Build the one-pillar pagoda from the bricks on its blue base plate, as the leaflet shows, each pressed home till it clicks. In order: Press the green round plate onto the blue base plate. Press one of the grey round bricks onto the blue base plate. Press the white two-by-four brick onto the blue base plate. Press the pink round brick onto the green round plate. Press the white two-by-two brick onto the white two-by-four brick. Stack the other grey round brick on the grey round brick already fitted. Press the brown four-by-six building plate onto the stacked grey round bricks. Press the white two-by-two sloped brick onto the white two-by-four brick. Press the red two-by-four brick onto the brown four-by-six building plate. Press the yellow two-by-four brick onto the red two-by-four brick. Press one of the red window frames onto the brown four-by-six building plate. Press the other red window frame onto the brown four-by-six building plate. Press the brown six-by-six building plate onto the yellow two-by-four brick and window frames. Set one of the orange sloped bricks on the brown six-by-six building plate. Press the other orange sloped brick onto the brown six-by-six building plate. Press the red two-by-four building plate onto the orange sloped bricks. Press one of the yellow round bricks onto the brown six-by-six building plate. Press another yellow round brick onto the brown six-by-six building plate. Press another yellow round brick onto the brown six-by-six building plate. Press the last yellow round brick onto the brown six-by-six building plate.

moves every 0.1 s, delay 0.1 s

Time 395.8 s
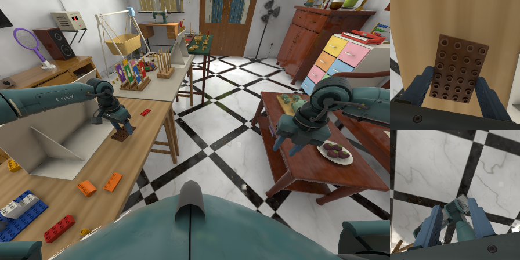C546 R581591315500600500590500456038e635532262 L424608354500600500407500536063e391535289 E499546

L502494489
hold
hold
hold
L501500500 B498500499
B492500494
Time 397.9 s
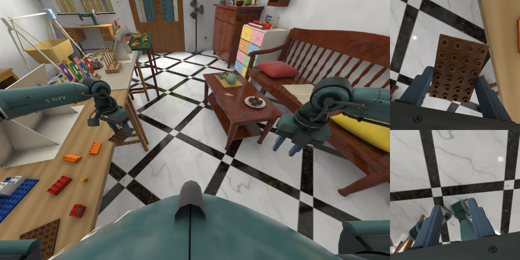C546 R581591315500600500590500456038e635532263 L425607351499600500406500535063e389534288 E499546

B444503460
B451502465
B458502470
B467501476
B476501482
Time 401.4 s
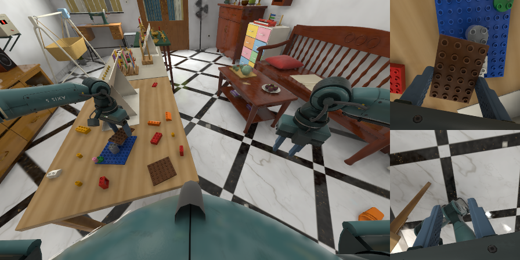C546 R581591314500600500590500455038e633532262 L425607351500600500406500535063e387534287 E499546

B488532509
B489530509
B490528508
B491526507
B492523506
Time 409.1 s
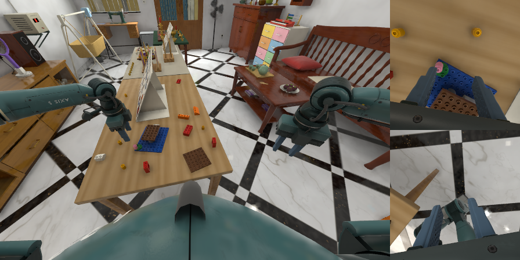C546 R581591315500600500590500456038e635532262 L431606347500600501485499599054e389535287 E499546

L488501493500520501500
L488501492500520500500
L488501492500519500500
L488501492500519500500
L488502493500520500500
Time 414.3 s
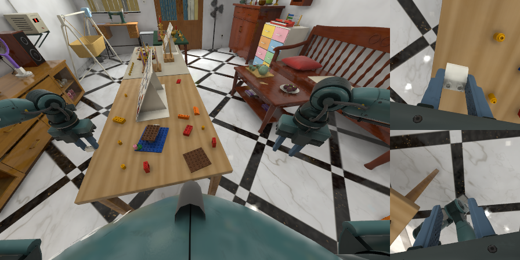C546 R581591315500600500590500456038e635532262 L401606331500600500598500518031e374536262 E499546

L500500500 B500502496
B500507484
B501515466
B502522449
B502528438
B502531432
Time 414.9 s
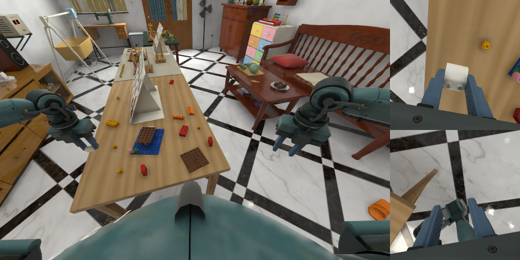C546 R581591315500600500590500455038e634532259 L401606331500600500598500518031e373536266 E499546

B502531432
B502527438
B502522450
B501515465
B501508483
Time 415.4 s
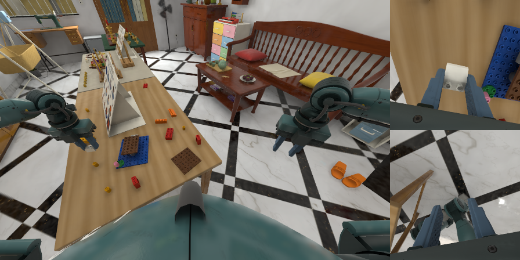C546 R581591315500600500590500456038e635532262 L401606331500600500598500518031e374536263 E499546

hold
hold
hold
hold
hold
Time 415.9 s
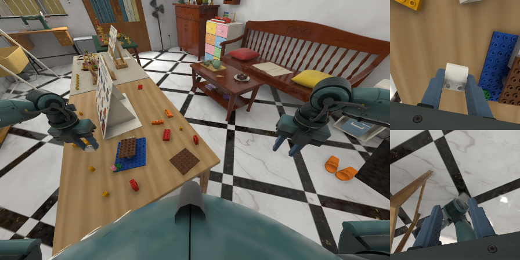C546 R581591315500600500590500455038e635532262 L401606331500600500598500518031e374536262 E499546

L509496508
L519492518500499500500
L530489528500498500500
L536489533500497500500
L540495536
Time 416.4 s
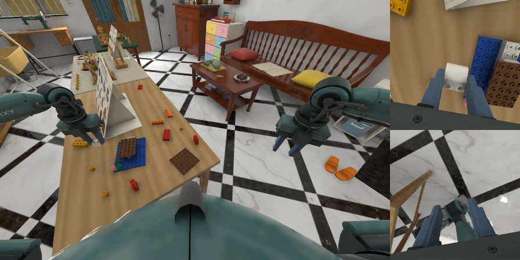C546 R581591315500600500590500455038e635532262 L408603337500600500598500520031e377535270 E499546

L540502536500498500500
L534515530500498499500
L525524522500498499500
L513527513
L505523506500499500500
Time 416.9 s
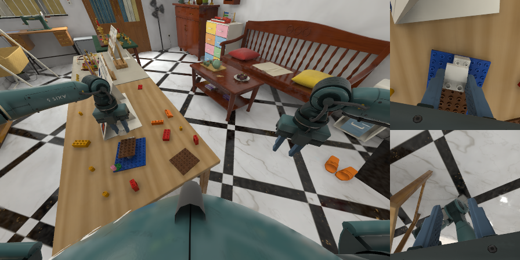C546 R581591315500600500590500456038e635532262 L426607353500600499597500523031e390537289 E499546

L501514501e503502503
hold
hold
hold
L502502496
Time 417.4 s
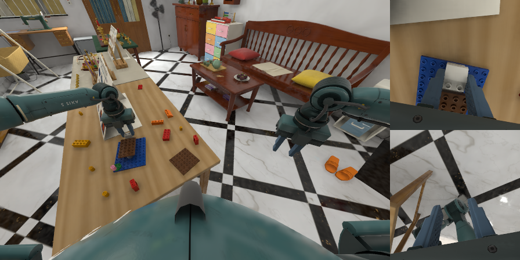C546 R581591315500600500590500456038e635532262 L428613354500600499597500524031e393539291 E499546

L503505492
L503506492
L501504495500499500500
L500503498
L500503500
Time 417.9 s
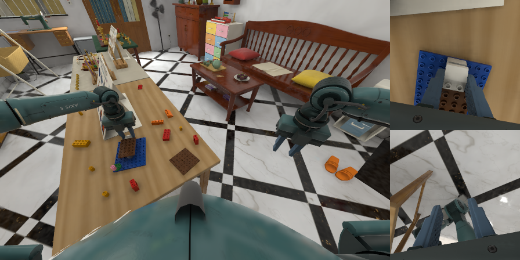C546 R581591315500600500590500455038e635532262 L429615351500600499597500525031e392539290 E499546

L500503500
L500504500
L500505500
L500508500
L500512499
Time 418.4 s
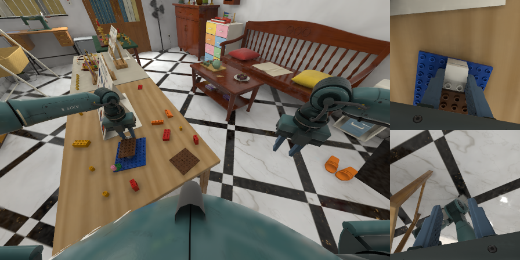C546 R581591315500600500590500455038e635532263 L428616352500600499597500525031e392540291 E499546

L500513499
L500512499
hold
L500509499
L500505499
L500502499
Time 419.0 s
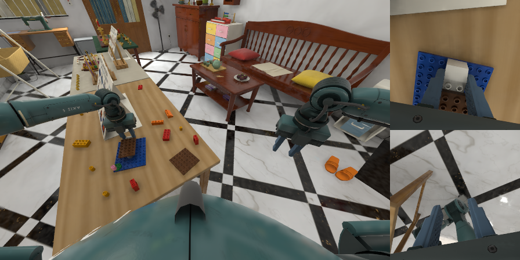C546 R581591315500600500590500456038e635532263 L428617352500600500597500525031e392540291 E499546

L500499500
hold
L500498500
hold
L500499500
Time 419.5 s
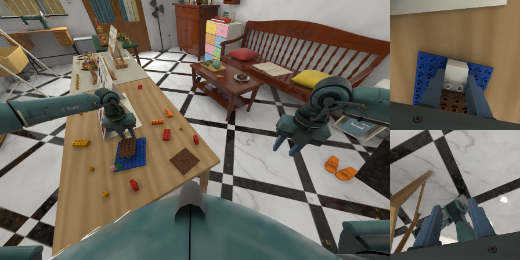C546 R581591314500600500590500456038e635532262 L429617351500600499597500525031e392540290 E499546

hold
hold
L500501500
L500502500500500500510
L500501500500500500508
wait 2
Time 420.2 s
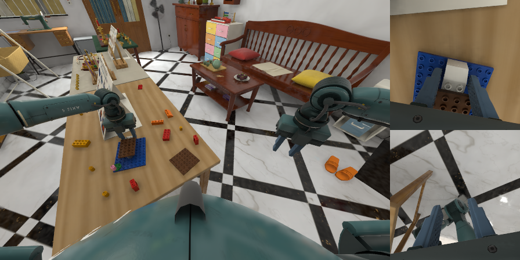C546 R581591315500600500590500456038e635532262 L428617351500600500597500525039e392540290 E499546

L500498500
L500488500
L503478500500501500500
L516475503500503500500
L532480506500506500515
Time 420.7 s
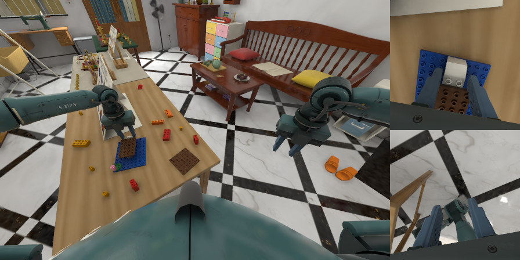C546 R581591315500600500590500456038e635532262 L429612351500600500597500525039e391539290 E499546

L545489509500508500500
L551497509500509500500
L553504510500509500500e533500526
L551507510500508500500
L545509509501507500500
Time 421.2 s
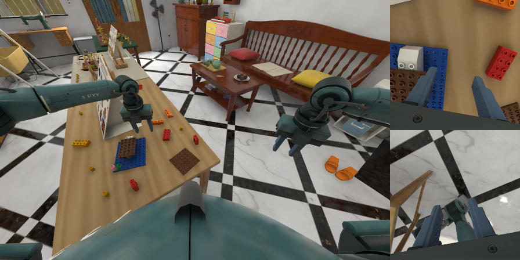C546 R581591315500600500590500456038e635532262 L454608356500600500600500510054e407537303 E499546

L538511507501507500500
L527512505
L517511503500502500500
L508508501
hold
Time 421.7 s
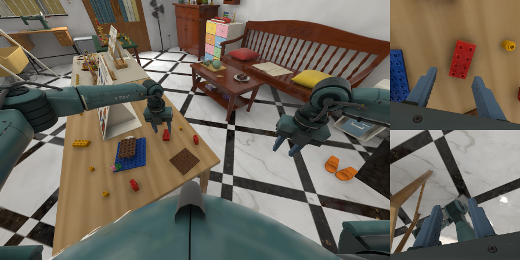C546 R581591315500600500590500456038e635532262 L469614359499600500600501502054e418541308 E499546

hold
hold
L501505507500501499500
L502511512
L502517510
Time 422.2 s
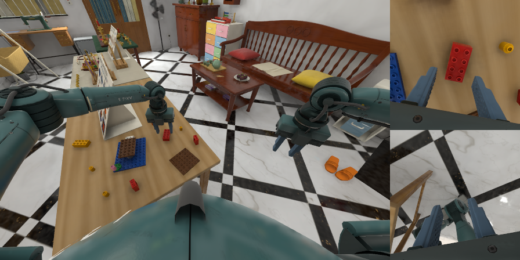C546 R581591315500600500590500456038e635532262 L469616361500600500600500501054e420542308 E499546

L501519505
L500517502
L499513501
hold
L500502500
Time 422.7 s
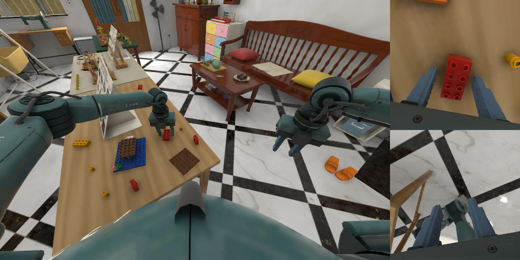C546 R581591315500600500590500456038e635532262 L469623363500600500600500501054e422546309 E499546

hold
L500500500500500500460
L500500500500500500460
L500500500500500500460
L501500500500500500460
L501500500500500500465
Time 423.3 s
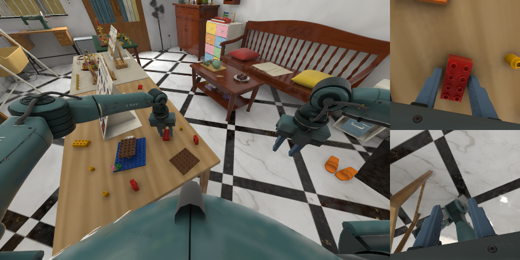C546 R581591315500600500590500455038e635532262 L469623363500600500600500501035e422547309 E499546

hold
hold
hold
L498491498500496500500
L497483497500492500500
L494481495500486500500
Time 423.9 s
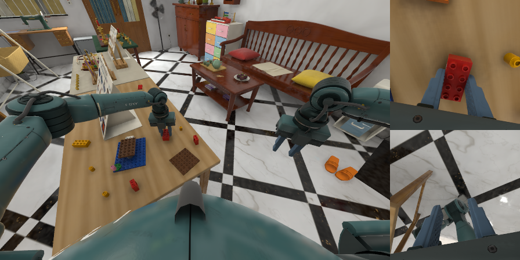C546 R581591314500600500590500456038e635532262 L469621362500600500600500505031e422546309 E499546

L491486491500483500500
L488488489500481500500
L487489489500481500500
L488490488500480500500
L488491487499480500500
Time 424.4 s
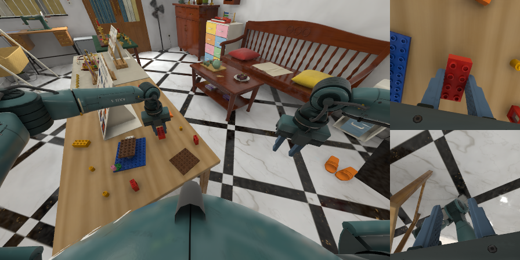C546 R581591315500600500590500456038e635532262 L464614357500600501594500535031e414541306 E499546

L487491487499481500500
L487492488500481500500e484491491
L487492488500481500500
L487492487500481500500
L487493487499480500500
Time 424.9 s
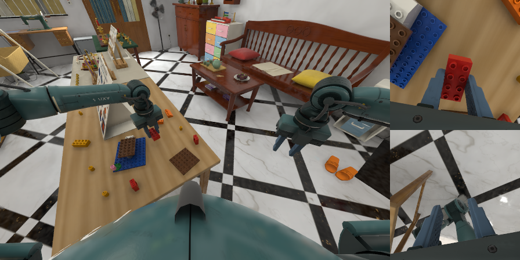C546 R581591314500600500590500456038e635532262 L457609350500600501573500568031e404536300 E499546

L487493487500480500500
L487493487500481500500
L486494487500481500500
L486494487499481500500
L486494487499481500500
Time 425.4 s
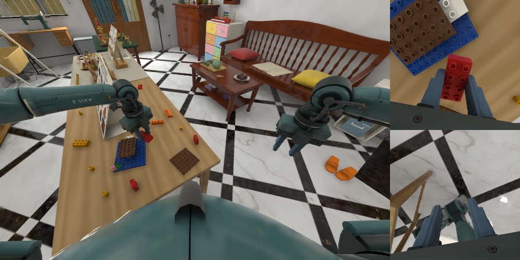C546 R581591315500600500590500455038e635532262 L450606344499600501548500588031e397535295 E499546

L487495486500481500500
L487496486500480500500
L486496486500480500500
L486496487500481500500
L486497487500481500500e488495485
